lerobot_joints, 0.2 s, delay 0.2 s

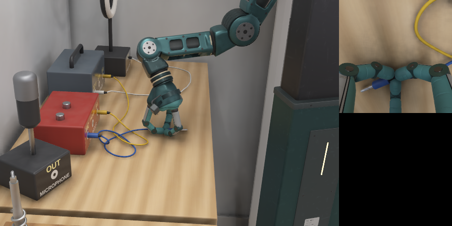R joints -85 21 63 34 -106 60, 55 379 -2, 0 0 -100, 88 47 0, 4, tips 0 -11 135, 7 4 134, -9 5 135. Torso joints 841. Base. Camera -1089 696 649, 86 -25 -44, -26 -96 3
{"j1.pos": -84.8, "j2.pos": 21.4, "j3.pos": 62.7, "j4.pos": 34.1, "j5.pos": -105.6, "j6.pos": 60.0, "grip.pos": 2, "thumb_x.pos": 0.0, "thumb_y.pos": -11.2, "thumb_z.pos": 135.0, "index_x.pos": 7.1, "index_y.pos": 4.1, "index_z.pos": 134.2, "middle_x.pos": -9.3, "middle_y.pos": 5.4, "middle_z.pos": 134.8, "t1.pos": 841.2, "forward.pos": 0.0, "left.pos": 0.0, "turn_left.pos": 0.0}

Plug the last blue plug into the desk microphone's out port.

{"j1.pos": -85.4, "j2.pos": 20.5, "j3.pos": 67.7, "j4.pos": 33.6, "j5.pos": -109.1, "j6.pos": 61.3, "grip.pos": 0, "thumb_x.pos": 0.0, "thumb_y.pos": -6.4, "thumb_z.pos": 133.1, "index_x.pos": 1.0, "index_y.pos": 1.0, "index_z.pos": 130.4, "middle_x.pos": -2.3, "middle_y.pos": 1.4, "middle_z.pos": 130.9, "t1.pos": 841.2, "forward.pos": 0.0, "left.pos": 0.0, "turn_left.pos": 0.0}
